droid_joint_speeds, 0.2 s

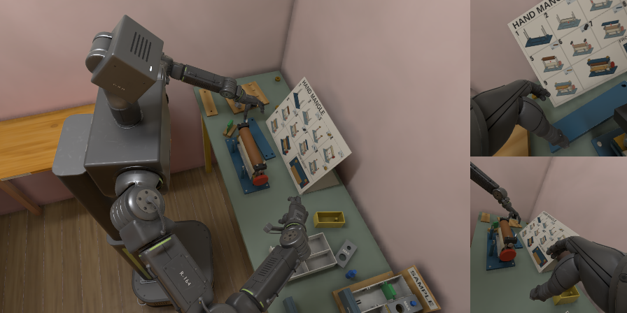R joints 52 56 -71 102 111 -36 -33, 483 -119 1093, -10 42 -90, 56 77 29, 67, tips 13 0 105, 20 79 106, 5 79 106, -8 34 55, -18 33 50. L joints -11 59 -11 94 39 -30 44, 459 430 950, 14 -20 -97, -95 -31 -8, 76, tips 13 6 105, 20 -83 106, 5 -83 106, -9 -34 56, -18 -33 50. Torso joints 928. Base. Camera 242 -515 2050, 8 54 -83, 99 -10 3

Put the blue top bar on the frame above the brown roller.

[0.00, 0.00, 0.00, 0.01, 0.00, 0.00, 0.00, 0.17, 0.000, 0.000, 0.000, 0.000, 0.000, 0.000, 0.000, 0.000, 0.000, 0.000, 0.000, 0.000, 0.000, 0.000, 0.000, 0.37, -0.16, -0.41, -0.55, 0.33, 0.16, -0.43, 0.06, 0.000, 0.000, 0.000, 0.000, 0.000, 0.000, 0.000, 0.000, 0.000, 0.000, 0.000, 0.000, 0.000, 0.000, 0.000, 0.000, 0.000, 0.000, 0.00]
